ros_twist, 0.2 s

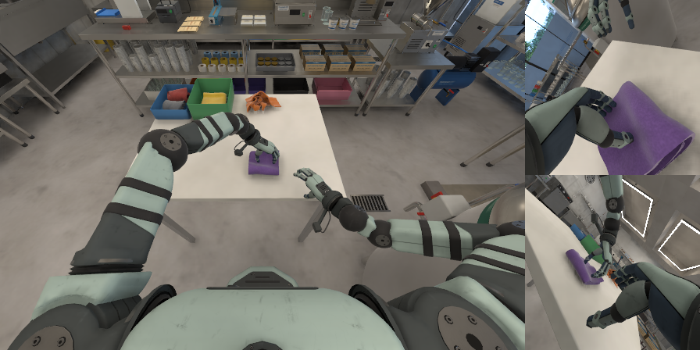R 442 -140 873, 51 31 -80, 70 40 60, 74, tips 12 -4 105, 18 82 105, 3 82 105, -10 83 103. L 586 -16 832, -1 0 -100, 5 100 0, 52, tips 12 -8 105, 18 -72 105, 3 -72 105, -11 -72 102. Base. Head 0 56. Camera 126 -2 1409, 56 0 -83, 0 -100 0

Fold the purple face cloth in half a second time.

right_twist: {linear: {x: 0.000, y: 0.000, z: 0.000}, angular: {x: 0.00, y: 0.00, z: 0.00}}
right_gripper: {position: 0.074}
right_thumb: {thumb_x: 0.000, thumb_y: 0.000, thumb_z: 0.000}
right_index: {index_x: 0.000, index_y: 0.000, index_z: 0.000}
right_middle: {middle_x: 0.000, middle_y: 0.000, middle_z: 0.000}
right_ring: {ring_x: 0.000, ring_y: 0.000, ring_z: 0.000}
left_twist: {linear: {x: 0.002, y: -0.001, z: -0.019}, angular: {x: 0.00, y: 0.00, z: 0.00}}
left_gripper: {position: 0.052}
left_thumb: {thumb_x: 0.000, thumb_y: 0.000, thumb_z: 0.000}
left_index: {index_x: 0.000, index_y: 0.000, index_z: 0.000}
left_middle: {middle_x: 0.000, middle_y: 0.000, middle_z: 0.000}
left_ring: {ring_x: 0.000, ring_y: 0.000, ring_z: 0.000}
cmd_vel: {linear: {x: 0.000, y: 0.000}, angular: {z: 0.00}}
head: {pan: 0.00, tilt: 0.00}
